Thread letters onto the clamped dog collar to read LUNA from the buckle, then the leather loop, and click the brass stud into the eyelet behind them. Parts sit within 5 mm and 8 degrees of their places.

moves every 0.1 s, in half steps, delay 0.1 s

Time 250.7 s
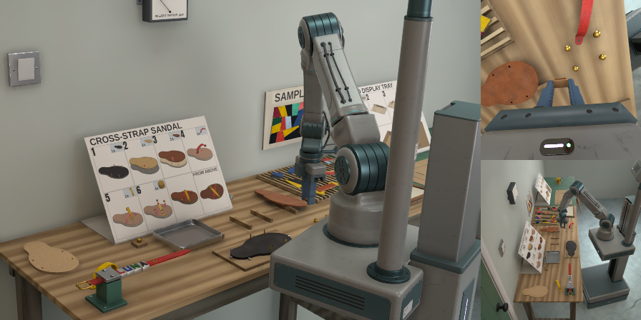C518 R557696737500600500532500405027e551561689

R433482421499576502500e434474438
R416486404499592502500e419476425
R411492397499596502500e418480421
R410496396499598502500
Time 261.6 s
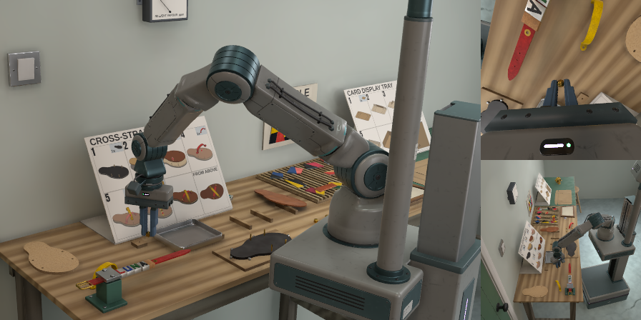C518 R453687648500600500407500536012e502571601

R536488397498578499500e546490407
R529500420498560499500e534500429
R520512443498542499500
R511518472500522500500
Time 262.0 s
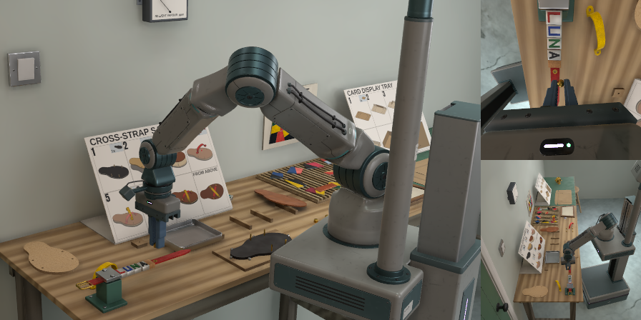C518 R459686631500600500431500572012e510570586

R503516490500508500500
R500510500
R499504502
hold
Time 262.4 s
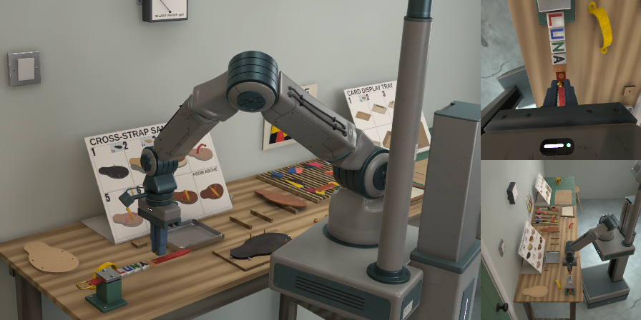C518 R460688630500600500433500575012e509571585

hold
R497502497
R494506495
R492512493
R493512496
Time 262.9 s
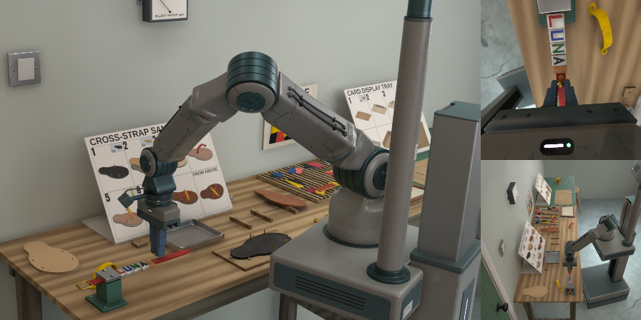C518 R459689629500600500433500574012e509572585

R496512499
R500512500
R502510501
R502508501
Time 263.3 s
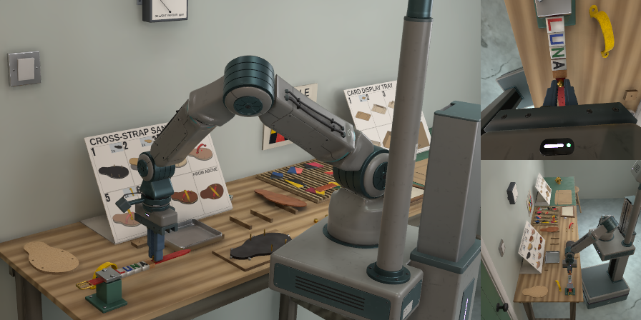C518 R458692629500600500433500574012e507574585

R500508500
hold
hold
hold
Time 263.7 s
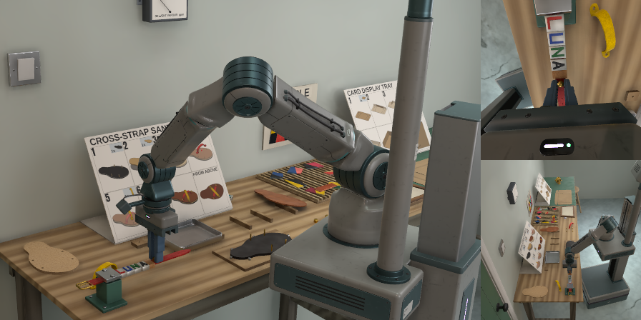C518 R458692629500600500433500574012e507574585

R498500499
R498498499
R498496499
R500494500
hold
hold
R498496499
R498498499500500500524
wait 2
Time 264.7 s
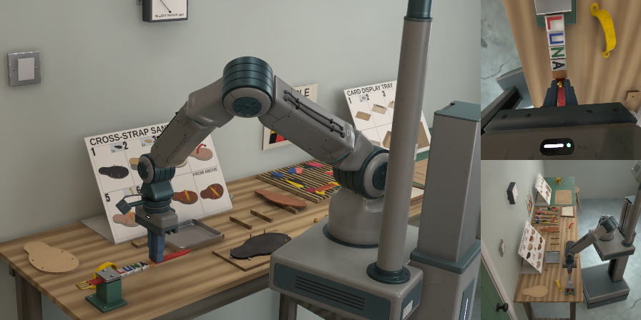C518 R458692629500600500433500574029e507574585

hold
R502498501
R502488501
R503474500500500500540
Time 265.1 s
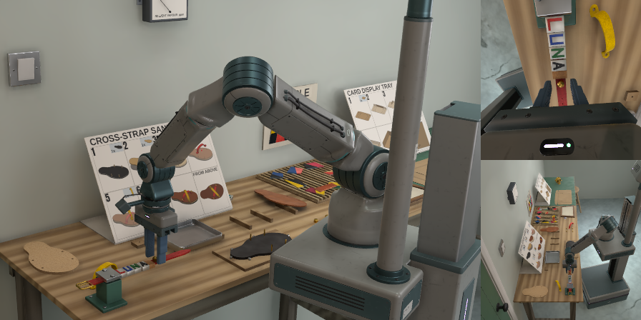C518 R458691629500600500433500574036e508573585

R500448497499500502540
R495426496500500500527
R492408493500500500500e540462490
R489406491
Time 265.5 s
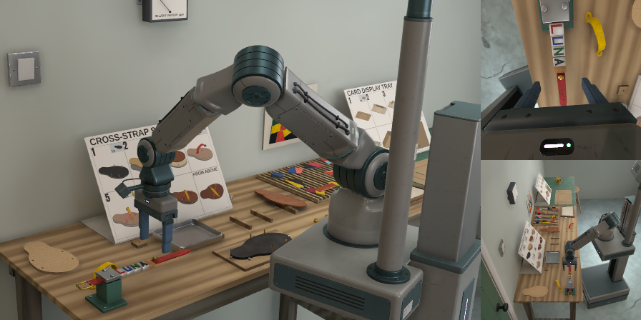C518 R457678628500600500433500574080e514567585

R489424491
R492448493
R497476497
hold
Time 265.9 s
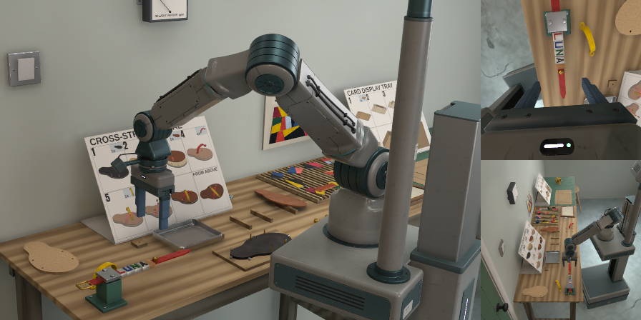C518 R456666626500600500433500574080e519562584

hold
hold
hold
hold
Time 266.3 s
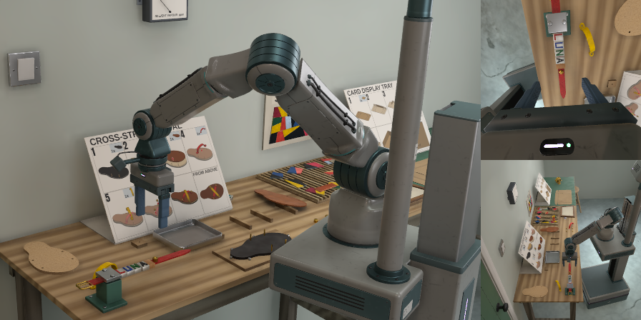C518 R456666626500600500433500574080e519562584

hold
hold
hold
hold
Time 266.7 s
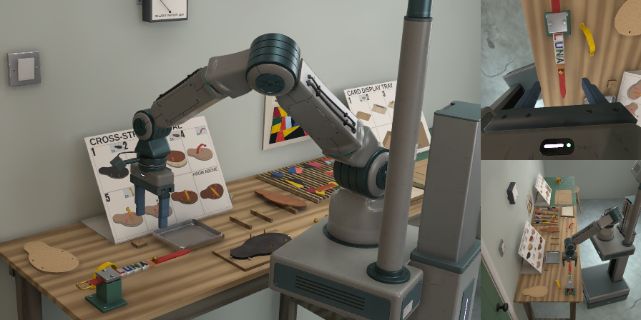C518 R456666626500600500433500574080e519562584

done
